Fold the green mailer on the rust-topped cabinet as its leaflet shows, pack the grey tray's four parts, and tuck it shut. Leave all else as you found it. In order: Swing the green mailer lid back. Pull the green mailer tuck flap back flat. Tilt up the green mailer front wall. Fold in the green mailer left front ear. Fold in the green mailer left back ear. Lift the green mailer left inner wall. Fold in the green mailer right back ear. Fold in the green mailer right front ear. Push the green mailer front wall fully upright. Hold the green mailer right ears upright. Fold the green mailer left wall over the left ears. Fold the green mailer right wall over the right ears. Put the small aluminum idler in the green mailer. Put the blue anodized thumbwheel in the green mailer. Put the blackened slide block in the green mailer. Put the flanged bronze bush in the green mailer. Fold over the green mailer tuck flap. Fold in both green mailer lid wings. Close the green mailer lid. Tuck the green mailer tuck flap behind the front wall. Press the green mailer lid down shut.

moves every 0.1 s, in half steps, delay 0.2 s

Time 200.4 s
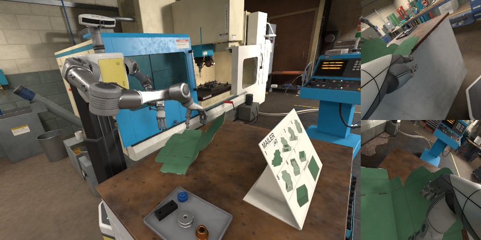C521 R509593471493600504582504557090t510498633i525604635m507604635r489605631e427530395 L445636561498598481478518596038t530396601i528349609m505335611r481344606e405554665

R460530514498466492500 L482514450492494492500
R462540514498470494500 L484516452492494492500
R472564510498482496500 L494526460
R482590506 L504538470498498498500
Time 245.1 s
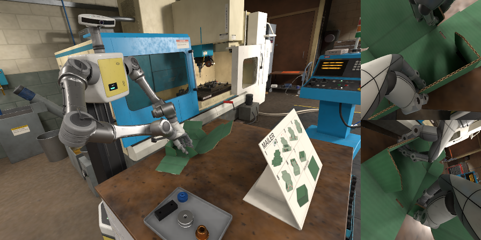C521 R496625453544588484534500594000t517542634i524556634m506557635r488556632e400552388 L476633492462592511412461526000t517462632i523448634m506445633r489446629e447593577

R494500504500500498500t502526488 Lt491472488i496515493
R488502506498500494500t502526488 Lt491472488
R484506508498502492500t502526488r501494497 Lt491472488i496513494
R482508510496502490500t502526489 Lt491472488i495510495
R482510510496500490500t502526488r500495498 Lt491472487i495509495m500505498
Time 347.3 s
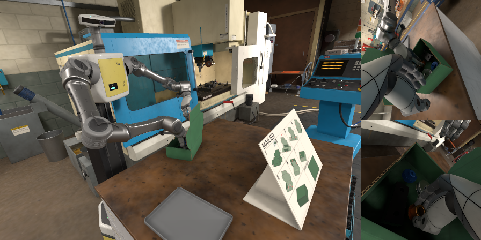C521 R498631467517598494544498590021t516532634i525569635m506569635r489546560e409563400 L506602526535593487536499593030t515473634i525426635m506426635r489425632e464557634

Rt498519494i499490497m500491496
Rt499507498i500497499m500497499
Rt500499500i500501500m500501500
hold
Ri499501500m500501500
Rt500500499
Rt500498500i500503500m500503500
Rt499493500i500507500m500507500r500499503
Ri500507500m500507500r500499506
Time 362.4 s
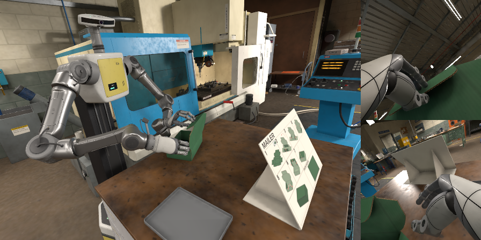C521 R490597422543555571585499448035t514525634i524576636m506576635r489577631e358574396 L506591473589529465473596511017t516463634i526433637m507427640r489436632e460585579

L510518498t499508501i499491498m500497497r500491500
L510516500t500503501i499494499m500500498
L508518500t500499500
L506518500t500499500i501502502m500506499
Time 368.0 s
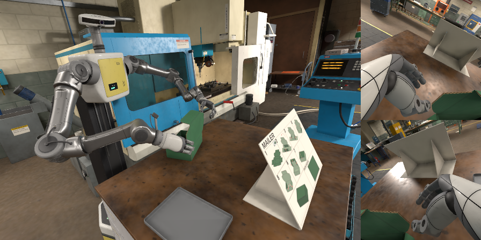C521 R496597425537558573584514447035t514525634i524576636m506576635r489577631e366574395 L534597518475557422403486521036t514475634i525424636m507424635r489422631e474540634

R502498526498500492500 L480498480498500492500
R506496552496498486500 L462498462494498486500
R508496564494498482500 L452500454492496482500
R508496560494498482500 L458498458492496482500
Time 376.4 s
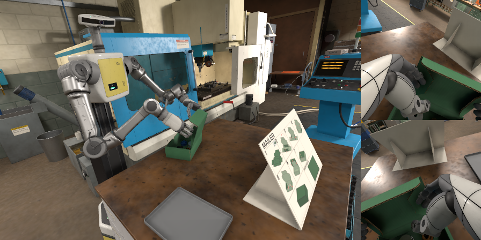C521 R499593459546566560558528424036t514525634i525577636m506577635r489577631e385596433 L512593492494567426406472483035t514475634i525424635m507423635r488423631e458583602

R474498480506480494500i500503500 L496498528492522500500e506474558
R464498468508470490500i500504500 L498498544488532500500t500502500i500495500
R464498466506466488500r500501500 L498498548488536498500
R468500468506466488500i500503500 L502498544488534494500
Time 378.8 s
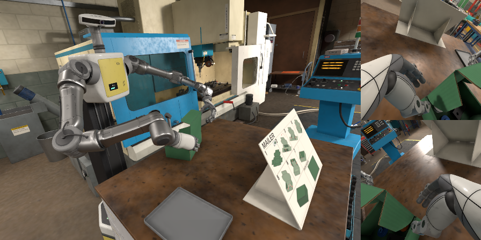C521 R497600435492557582596528490040t514523634i525579635m506579635r488580631e387568394 L527600511438557446424472559040t514477634i525421635m507421635r488421631e482543618

R500498514 L490498490
R502500526500498500500 L482498480
R504500532 L478498474
R504498532 L480498476
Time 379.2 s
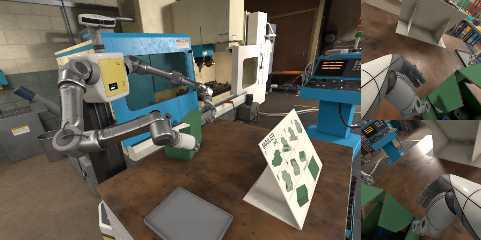C521 R497600435493557582596528489040t514523634i525579635m506579635r488580631e387568394 L527600510438557446424472559040t514477634i525421635m507421635r488421631e483544618

R502496534 L478498476
R502496534500500498500 L478498476
R500494532 L478494478498500498500
R500490530500498496500 L480490480496502498500
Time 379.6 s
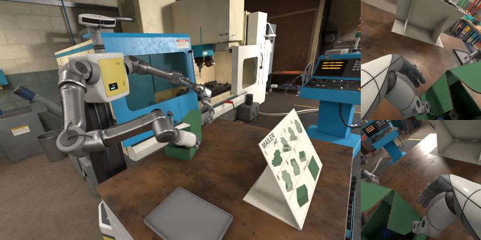C521 R498600442492557582596528490040t514523634i525579635m506579635r488580631e389570396 L523600505438557446424472559040t514477634i525421635m507421635r488421631e483544616

R498484526500496494500 L478484482496504496500
R498480524500494492500 L480480484494506496500
R498476524502492488500 L482476486490508494500
R498472522502490486500 L482474486488510492500
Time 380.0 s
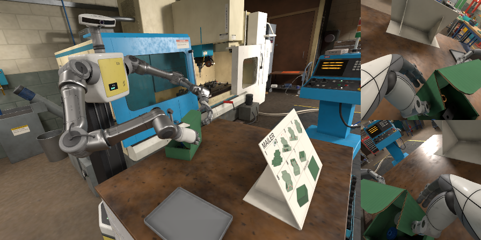C521 R499599448492557582596525492040t514523634i525579635m506579635r488580631e389571398 L519599500438557446424475560040t514477634i525421635m507421635r488421631e483545616

R498472520502490484500 L484472486488510490500
R496474518502488484500 L484474488488510488500
R482486518502486480500 L476484498484514486500t500499500
R470498514502484476500 L468498510482516486500
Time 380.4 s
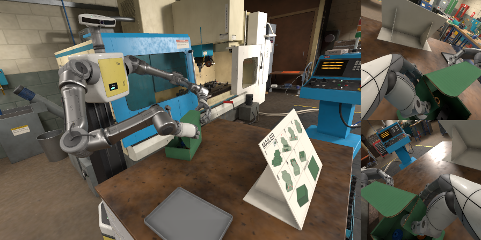C521 R499594452492557582598518497041t514522634i525579635m506579635r488580631e390572398 L517594497438557446427482566041t514478634i525421635m507421635r488421631e483546616

R462508514504482474500i500499500 L462508518480518484500
R462510514504480472500 L462512518478520482500t500498500
R464516512502480472500i500498500 L466516516478520482500
R466520512502480472500 L468518516478520482500
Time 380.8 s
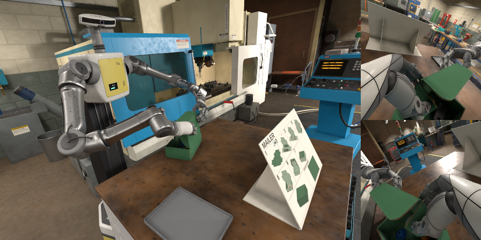C521 R494593455492557582600499510041t514522634i525580635m506579635r488580631e385574399 L511593498438558446434500575041t514478634i525420636m507421635r488421631e479551618

R468522512504480472500i500497500 L468522514478522482500i499502500
R470524510504478470500t500502501 L472524512476522482500
R472526510504478470500 L474526510476522482500t500498500
R474528510504478472500t500502500 L476528510478522482500e480540474
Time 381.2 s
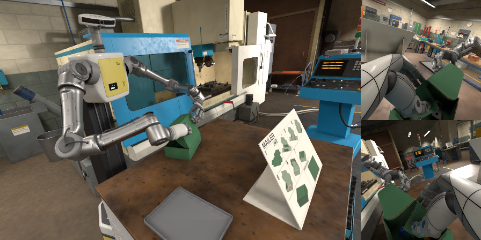C521 R487597458493557582595478524041t514522634i525580636m506579635r488580631e380579402 L504597501439558446448521582041t514478634i525420636m507421635r488421631e471561619

R478528510502478472500i500497500 L476528510478522482500i500502500e484534470
R482528508502480472500i500497499 L480526508478520482500
R488518506502486482500 L488516504486512488500t500499499i500502499
L494506502
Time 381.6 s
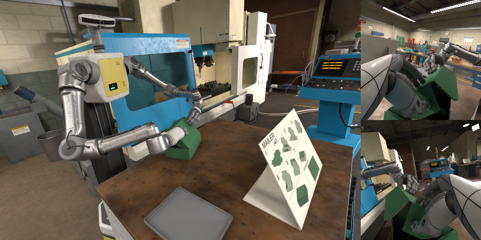C521 R482602459493557582583458537040t514523635i525579636m506579635r488580631e379583408 L500602503438557446465542584040t514477634i524421636m507421635r488421631e466570615

hold
Rt500501499i500499500
Rm501499500
Ri499500500 Li501500500
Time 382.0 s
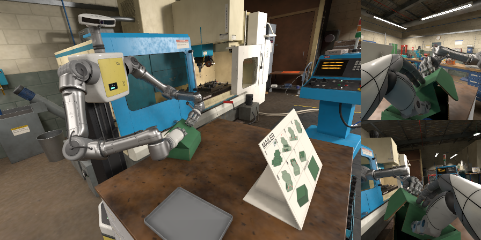C521 R481605460492557582577451541040t514523634i525577635m506580635r488580631e380585410 L498605504439557445472549583040t514477634i524422635m507421635r488421631e464573612

L496498500
L494496502t500498500
Li500499500m500501499
Ri501500500m500498499
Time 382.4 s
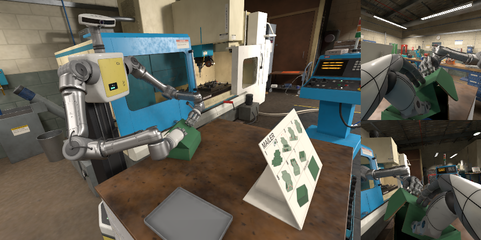C521 R481605460492557582577451541040t514523634i524578635m507580635r488580631e380585410 L498605504438557446472549583040t514478634i525422635m506420635r488421631e464573612

Rt500501500
Ri501501500 Lm500502500
R498498500498500500500m499498500 L500490508t499503500i500496500m500498500r500496500
R496496500490498498500 L510462534t499507500i500493500m500494500r500493500
R496496500484494494500 L518440554502498498500t498512500i500491500m500490500r500490500
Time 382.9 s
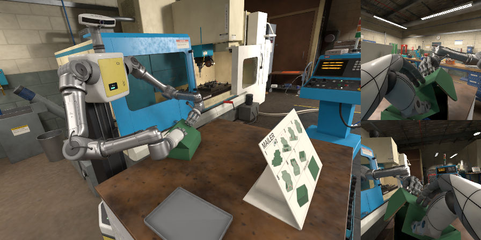C521 R481605460492557582577451541040t514523634i525579635m507579635r488580631e380585410 L498604504438557446472548583040t514477634i525421635m507421635r488421631e464573613

R498496502482492494500t500501501m499497500 L510448546508490496500t498510500i500491500m500490500r500491500
R498496500484494494500i499499500m500496499 L498466526514482492500
R496494500484494494500 L488480510518476490500e494458560
R496496500482494494500 L484486500518472488500e498450558
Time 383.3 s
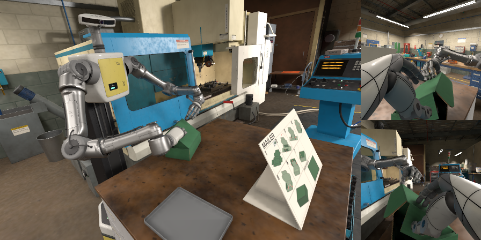C521 R481604460491565575574453549041t514523634i525579635m506580636r488580631e381583408 L501595513442561445469546583062t512489634i525410635m507410635r488409631e464568622

R496496500482494494500 L482490498518470486500e502442554
R496494500484494494500t500501499 L482490498520468486500e508440546
R496494500484492494500t500500499 L480488498518470486500
R496496500484492494500 L476486494516474486500
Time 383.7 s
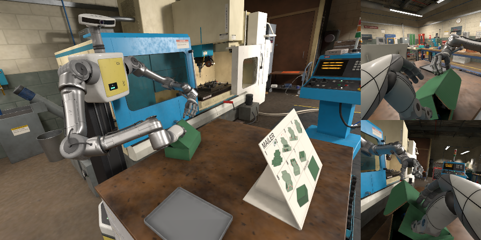C521 R481604459492574566569457557040t514523635i525580635m506579635r488580631e382580405 L499593513459573445456537582065t512490634i525409635m507408635r488408631e463557634

R496496498484494494500t500499500i500498500 L476488494516472486500
R496496500482494494500i500497500 L480490494518470486500
R496496500482492494500m500501500 L482490494518468486500
R496494500484492492500i500495500m500502501 L484490494518468486500
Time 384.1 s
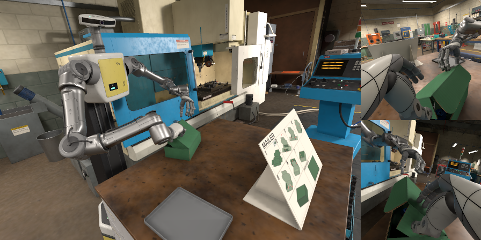C521 R480604459492582557565461565040t514523634i525581636m506577635r488580631e383578402 L495591512477583449443531576065t512490634i525409635m507408635r488408631e459557639

R496496500484494492500 L484492494520468486500
R498496500482494494500 L484492494522470486500
R498494500482494494500 L484492494522470484500
R498494500482494494500i500496499 L484494494520470484500
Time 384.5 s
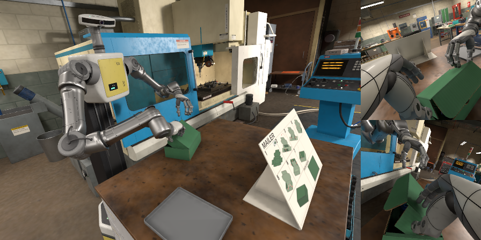C521 R480603458494588548560465572040t514523634i525580636m506578635r488580631e385576400 L493590512493590456431528567065t512490634i525409635m507408635r488408631e449574632

R498496500484494494500 L484494494520470486500e483554422
R498494500484492494500i501497499 L484492494522470488500e489548416
R496494502482492494500 L482494494522468488500e499536416
R496494502482494494500 L482496488520470486500e507528418
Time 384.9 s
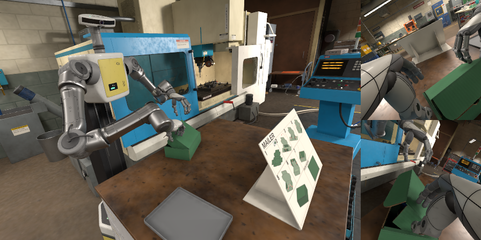C521 R481603458496594535555473579039t514523634i525578635m506578636r488580631e387574399 L491588511513595471420527553065t512490634i525409635m507408635r488408631e445584619

R496496502484494494500 L476506470516478490500
R498496502484494494500i500499500 L470518448512486494500
R498496502482492492500 L466530426
R498496502482492492500i499499500 L463538414504498500500e491518416
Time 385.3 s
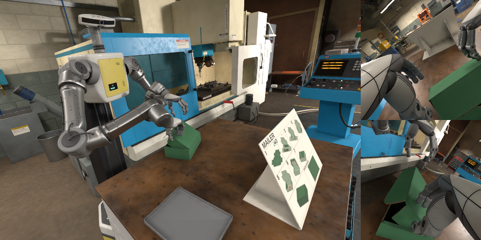C521 R480602457499597523550481584039t514523634i526578635m506578636r488580631e388571397 L487588507524596486413528541065t512490634i525409635m507408635r488408631e445591602

R498494502482494494500i499499500 L461540408e489514420
R498494502484494494500 L465536418e486510430
R498496502i500499500 L478522452
R498498502i501500500 L490506486
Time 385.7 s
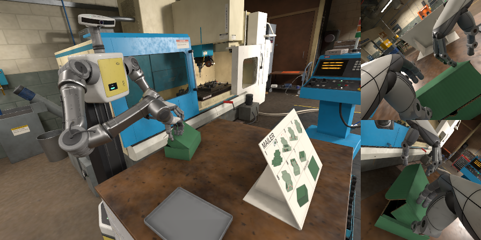C521 R481601457503599510545489589039t514523634i525578635m506578636r488580631e390570396 L480596489525596489412527540065t512490634i525409635m507408635r488408631e442595585

Ri501500500 L498498502
hold
Ri500501500
hold
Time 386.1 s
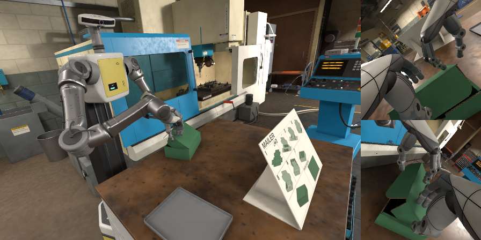C521 R481601456504600508544491589039t514523634i525577635m506578636r488580631e391569396 L478598485525596489412527540065t512490634i525409635m507408635r488408631e441596579

Ri500502500 L500498504
hold
hold
L500500502
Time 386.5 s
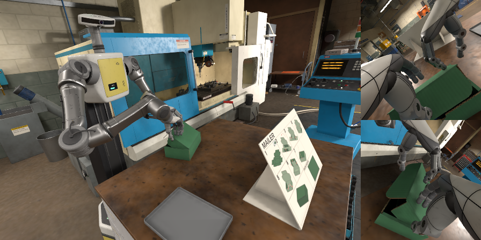C521 R481601456504600508544491589039t514523634i525578635m506578636r488580631e391569396 L478598485525596489412527540065t512490634i525409635m507408635r488408631e441596579

L506506500
Ri500502501 L512514498
L514516498
R506500504 L514516498500500498500
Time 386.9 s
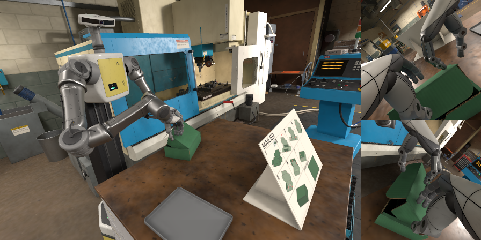C521 R481601456504600508544491589039t514523634i525578635m506578636r488580631e391569396 L479599485525596489412527540065t512490634i525409635m507408635r488408631e441596579

R542508502 L508510498
R584516503 L504506500
R604528507i500499499
R604538511 L504504502
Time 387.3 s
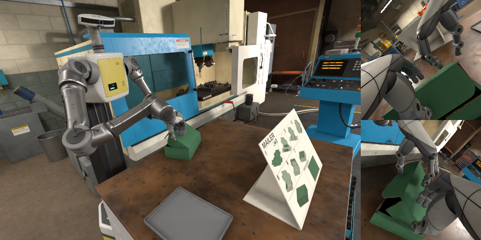C521 R486602456504600508544491589040t514523634i525580636m506578636r488580631e394569397 L482602484526596489413528540065t512490634i525409635m507408635r488408631e441596580

R588550515
R568562516498502498500 L500500502
R532580520 L500500502
R500586522 L502502500
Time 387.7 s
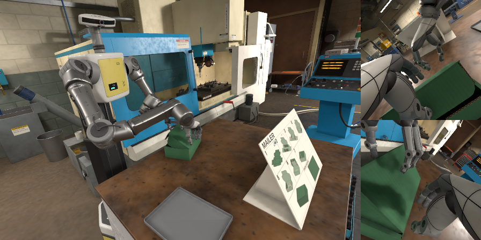C521 R505610458503600509544491590040t514523634i525579635m506578636r488580631e411568406 L483603484525596489413528540065t512490634i525409635m507408635r488408631e441596580

R488560516 L508508498t500499500
R492522508 L514512494
L520514492
L522512492
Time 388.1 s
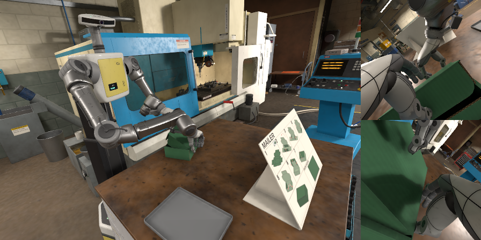C521 R508626462503600508544491589040t514523634i524579635m506578636r488580631e414573414 L483604483525596489413528540065t512490634i525409635m507408635r488408631e442596580

Ri501500501 L514506496e514494502
hold
hold
Lt500497501
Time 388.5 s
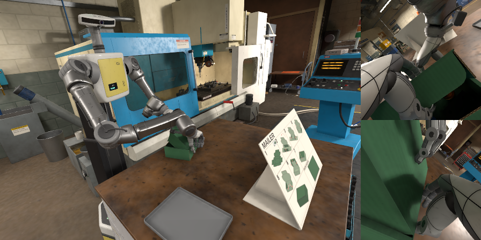C521 R508626462504600508544491589040t514523634i525579636m506578636r488580631e413573414 L488606482525596489413528540067t512491634i525408635m507408635r488408631e443595580

Li499501501m500501501
L498500502500500502500
Ri500499499 L498508506502500508500t500499499i500502500r500501500
Ri500498499 L498516510506500514500t500493500i500506500m500502500r500504500
L494522512508500514500t501484499i500511500m500505499r500505500
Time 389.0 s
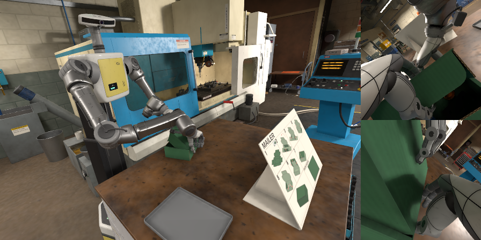C521 R508626462504600508545491589040t514523634i525580636m506578636r488580631e413573414 L487606482525596489413528540067t512490635i525407636m507408636r488408631e444595580

L492524512508500514500t501477498i499514500m500507499
Ri501499500 L492520508508500518500t500489498i499508499m500504499
L494514506510500520500t498502500i499503500m499501500
L496510506512500524500t498505500i499501500m499500500
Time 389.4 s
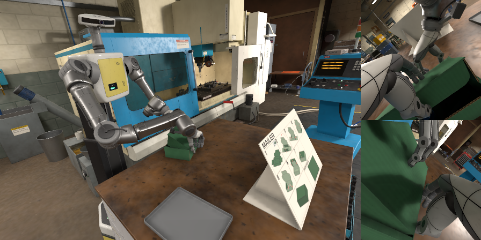C521 R508626461504600508545491589040t514523634i525579635m506578636r488580631e413573414 L486610483517598492411518541055t513481634i526411636m507409635r488413631e443595580

L496510506514500526500t500497500i499507500m500506501r500501500e518490476
L498512504514500526500t500494499r500504500e534482480
L500514504514498526500t501493499i499507499m500507500r500506500e542476484
L500520504514498526500t501492500i499506500e532482484
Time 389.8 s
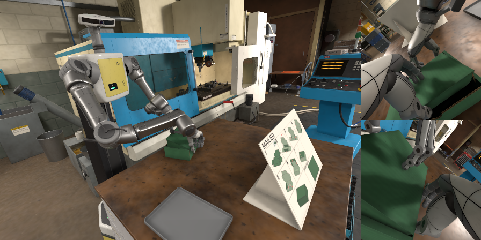C521 R508626461504600508545491589040t514523634i525579635m506578636r488580631e413573414 L485611484502600498409503542064t512489634i526410636m507408635r488413631e445594576

L500524504512500524500t501489500i499507500
L498514502t500497500i500497500m500498500r500489500
L496504504504500506500t499505500i500494500r500490500
Lt499506500i500493500m500495500r500492500
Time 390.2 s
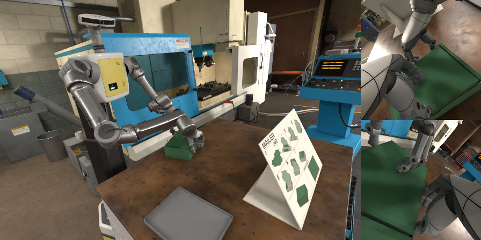C521 R508626462504600508544491589039t514523634i525578635m506578636r488580631e413573414 L485614484487599505410486541054t513484634i525414635m507414635r488419631e451591573

Ri500500501 Li500494500
Li500494500
Lt500501500i500494500
R500496500t500499500i500501500m500502500r500501500 L500498502i500494500
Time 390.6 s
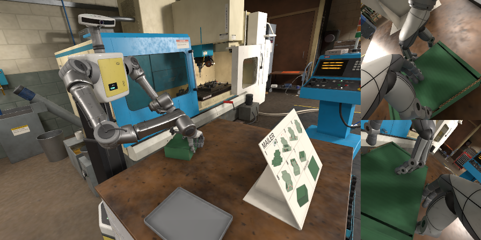C521 R508626462504600508545491589040t514523634i525579636m506578636r488580631e413573414 L484615484485599507410483541063t512489634i525411635m507409635r488408631e451591573

R512490496t499495500i500505499m500505500r500504500 L500488502t499504500i500489500m499495501r500496500
R524480490t499492500i500509499m500508500r500508500 L500476502t499507500i500486500m499492501r500493500
R524458484t498490500i500510500m500510500r500510500 L504466512498502496500t498510500m500490500r500490500
R514434478t498490500i500510500m500510500r500511500 L508462528496504492500t498511500i500494500m500490500r500490500
R506416474t498489500i500510500m500510500r500511500 L512460546492508488500t498511499i500495500m500490499r500489500
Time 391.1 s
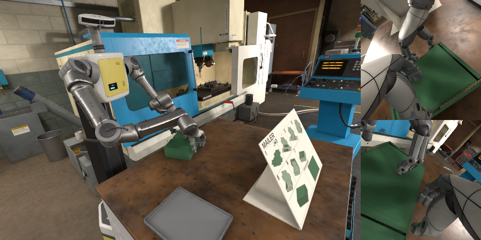C521 R511624460504600508544491589049t513518634i525584635m506584636r488584631e415571414 L484612485484599507410483541075t511493634i525399635m506404636r488404632e452590572

R498410472t498489500i500510500m500511500r500510500 L516460558490510486500t499510499i500494500m500490500r500491500
R474424460t498489500i500510500m500511500r500510500 L518460564490510484500i500495500r500493500
R448444446t498490500i500510500m500511500r500510500 L520460564492510484500e510486576
R436456438t498490499i500510499m500510499r500511500 L520460562492510484500e509484580
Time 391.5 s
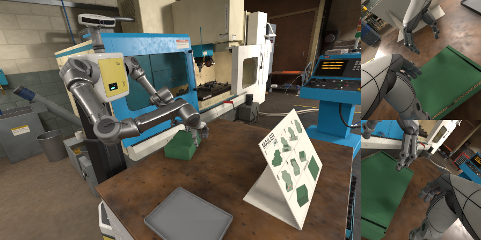C521 R513609455504600508544491589077t511505634i525598636m506597636r488598631e417565408 L487605492493600503411492546101t509507633i525390635m506391635r488390632e453590581

R434458434t499492499i499505500m500508500r500508500 L520460562490510484500e503482580
R432460436i500504500m500505500 L520462562490510484500
R434458438m500502500 L520462564490510484500
R434458438 L520462564490510484500
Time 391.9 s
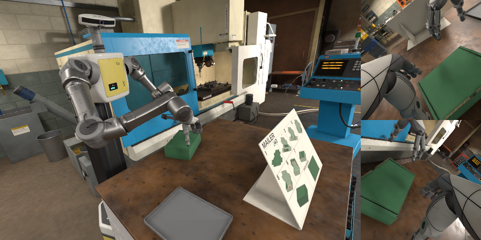C521 R502598442505600508544491589104t509491633i525611635m506611635r488612631e406561397 L492596505505600496415506552104t509510633i525389635m506388636r488387632e454587598

R438462442 L518464560492510486500
R460476462 L510476538494506490500
R484492486
hold
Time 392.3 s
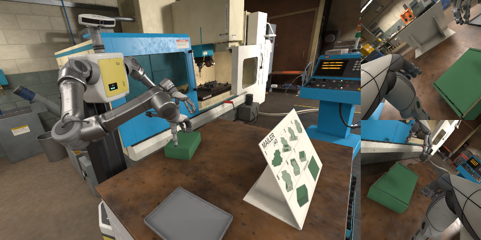C521 R489589429505600508544491589104t509490633i525610636m506613635r488613631e393556387 L497588518515598489421519558104t509510633i525389635m506388636r488387632e451582616

L502502500
hold
hold
R494496504
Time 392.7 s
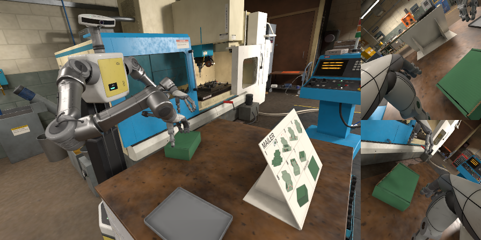C521 R487589427504600508544491589104t509490633i525610636m506613635r488613631e392555386 L498587519517598487422521558104t509510633i525389635m506388636r488387632e450582618

R492494504 L496498502
hold
R496498502 L498500502
hold
